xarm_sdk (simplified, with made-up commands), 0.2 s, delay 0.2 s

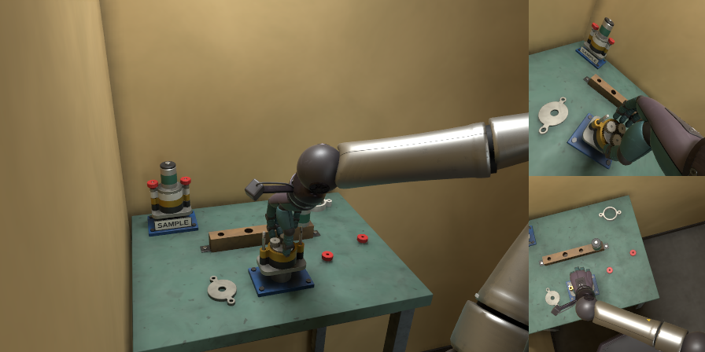R 484 43 100, 0 1 -100, 99 -14 0, 50, tips 16 14 125, 22 78 126, 4 79 125, -12 76 122, -28 77 110. Base. Camera -135 406 585, 80 -42 -43, -45 -89 2
arm.set_servo_cartesian([483.6, 42.8, 99.8, -179.9, -0.3, 81.8])
arm.set_gripper_position(439)
arm.move_thumb(15.5, 14.2, 124.6)
arm.move_index(21.7, 78.5, 125.6)
arm.move_middle(3.7, 79.2, 125.3)
arm.move_ring(-12.2, 76.0, 121.9)
arm.move_little(-27.5, 77.5, 109.6)
base.move(0.0, 0.0, 0.0)

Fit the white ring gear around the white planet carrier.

arm.set_servo_cartesian([483.7, 43.4, 109.7, -179.9, -0.3, 81.8])
arm.set_gripper_position(552)
arm.move_thumb(15.5, 7.7, 124.5)
arm.move_index(20.6, 86.8, 125.5)
arm.move_middle(3.7, 86.0, 125.3)
arm.move_ring(-12.2, 86.6, 121.8)
arm.move_little(-26.6, 86.2, 109.5)
base.move(0.0, -0.1, 0.0)
